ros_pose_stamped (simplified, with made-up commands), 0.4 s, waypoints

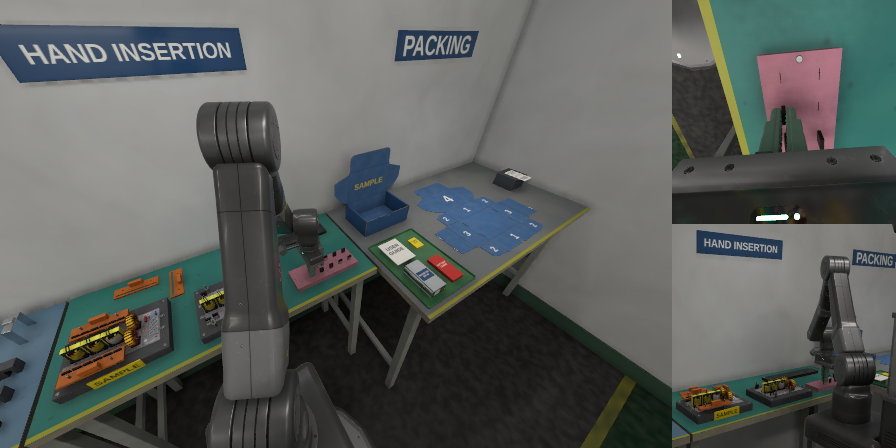R 422 -263 48, 0 0 -100, 100 -1 0, 5. Base. Camera -95 -47 701, 67 -41 -62, -52 -85 0
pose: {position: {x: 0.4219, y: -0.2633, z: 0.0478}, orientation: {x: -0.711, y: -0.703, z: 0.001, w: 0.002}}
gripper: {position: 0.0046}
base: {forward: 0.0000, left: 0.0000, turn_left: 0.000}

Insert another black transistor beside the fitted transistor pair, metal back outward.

pose: {position: {x: 0.4219, y: -0.2636, z: 0.0516}, orientation: {x: -0.711, y: -0.703, z: 0.001, w: 0.001}}
gripper: {position: 0.0005}
base: {forward: -0.0002, left: -0.0002, turn_left: 0.000}
